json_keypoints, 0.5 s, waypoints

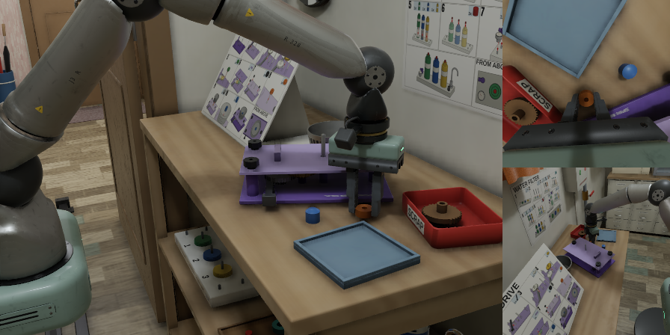R 586 -216 819, 0 1 -100, -67 74 0, 27. Base. Camera 128 -935 1214, 32 88 -35, 93 -36 -5
{"arm": {"points": [585.5, -216.7, 939.0, 601.3, -233.3, 818.9, 569.8, -198.8, 819.1]}, "base": [0.0, 0.0, 0.000]}

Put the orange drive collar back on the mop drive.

{"arm": {"points": [585.1, -181.8, 1018.9, 592.0, -188.6, 898.9, 578.4, -173.7, 899.0]}, "base": [0.0, 0.2, 0.000]}
